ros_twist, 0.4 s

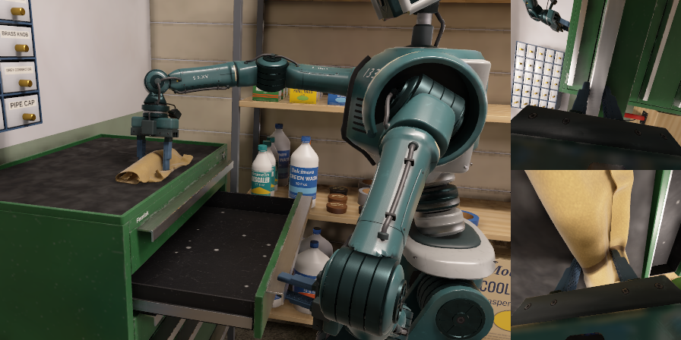R 628 -80 975, -1 17 -99, -100 3 2, 57. L 253 169 823, 94 -34 0, 0 0 -100, 24. Base. Camera 181 932 1265, 17 -95 -26, -98 -19 3

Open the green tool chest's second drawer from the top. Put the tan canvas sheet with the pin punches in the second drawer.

right_twist: {linear: {x: -0.008, y: 0.000, z: -0.005}, angular: {x: 0.01, y: 0.01, z: 0.00}}
right_gripper: {position: 0.036}
left_twist: {linear: {x: 0.000, y: 0.000, z: 0.000}, angular: {x: 0.00, y: 0.00, z: 0.00}}
left_gripper: {position: 0.000}
cmd_vel: {linear: {x: 0.000, y: 0.000}, angular: {z: 0.000}}
